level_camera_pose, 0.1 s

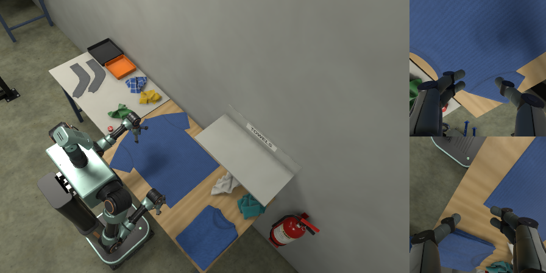R -97 1779 517, 13 99 7, 14 -9 99, 53, tips 0 -40 146, 12 30 147, -12 30 147. L -303 1776 1008, 0 100 0, 5 0 -100, 53, tips 0 40 146, 12 -30 147, -12 -30 147. Base. Camera 1944, 9 86 50, 99 -10 0
R476945379513599507514491599053t500500500i500500500m500500500 L424944502500600500505500400053t500500500i500500500m500500500 B500500500

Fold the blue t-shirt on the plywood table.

R478943382511599505526493596041t500509500i500496499m500496499 L418942498500600500488500401042t500492500i500504499m500504499
